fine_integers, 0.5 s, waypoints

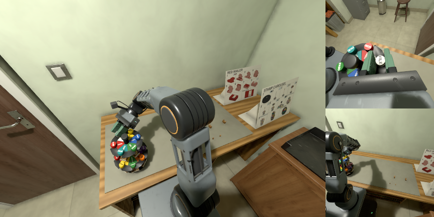R 388 215 238, -42 77 -47, 88 48 1, 24. Base. Camera 18 136 664, 70 -27 -66, -37 -93 0
38846,21521,23821,-10821,-18376,-6543,2419,0,0,0

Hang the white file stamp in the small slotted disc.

38507,21287,23262,-10934,-18296,-6588,3819,4,2,1
